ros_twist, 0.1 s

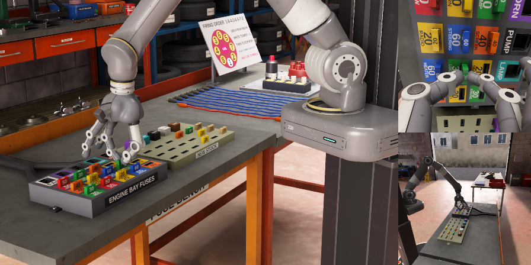R 458 -351 48, 3 -7 -100, 38 -92 8, 2, tips 0 -13 174, 30 96 176, 0 12 177, -30 107 171. Base. Camera 1146 989 563, -55 -79 -29, -82 58 -2

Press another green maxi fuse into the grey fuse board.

twist: {linear: {x: -0.003, y: 0.006, z: -0.034}, angular: {x: 0.00, y: 0.00, z: 0.00}}
gripper: {position: 0.000}
thumb: {thumb_x: 0.000, thumb_y: 0.000, thumb_z: 0.000}
index: {index_x: 0.000, index_y: 0.000, index_z: 0.000}
middle: {middle_x: 0.000, middle_y: 0.000, middle_z: 0.000}
ring: {ring_x: 0.000, ring_y: 0.000, ring_z: 0.000}
cmd_vel: {linear: {x: 0.000, y: 0.000}, angular: {z: 0.00}}
